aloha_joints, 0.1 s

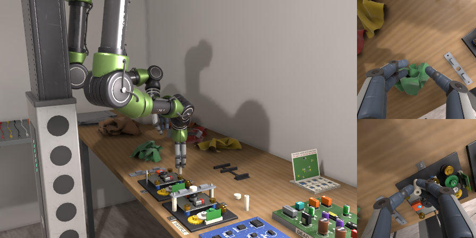R joints -26 -20 98 30 -52 127, 318 -64 869, -2 -4 -100, -41 -91 5, 4, tips 0 -13 145, 12 8 147, -12 9 147. L joints 2 -17 109 30 -107 42, 360 172 947, 27 -5 -96, -69 -70 -16, 34, tips 0 26 145, 12 -25 146, -12 -25 147. Torso joints 826. Base. Camera -282 -1184 1330, 46 86 -22, 88 -47 -2
[0.042, -0.301, 1.907, 0.523, -1.864, 0.739, 0.27, 0.000, 0.026, 0.145, 0.012, -0.025, 0.146, -0.012, -0.025, 0.147, -0.446, -0.344, 1.711, 0.520, -0.914, 2.212, 0.03, 0.000, -0.013, 0.145, 0.012, 0.008, 0.147, -0.012, 0.009, 0.147, 0.826, 0.000, 0.000, 0.000]

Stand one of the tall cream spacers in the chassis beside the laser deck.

[0.042, -0.300, 1.907, 0.523, -1.864, 0.739, 0.27, 0.000, 0.027, 0.146, 0.012, -0.025, 0.146, -0.012, -0.025, 0.147, -0.444, -0.334, 1.663, 0.535, -0.880, 2.186, 0.01, 0.000, -0.011, 0.145, 0.012, 0.005, 0.146, -0.012, 0.008, 0.146, 0.826, 0.000, 0.000, 0.000]
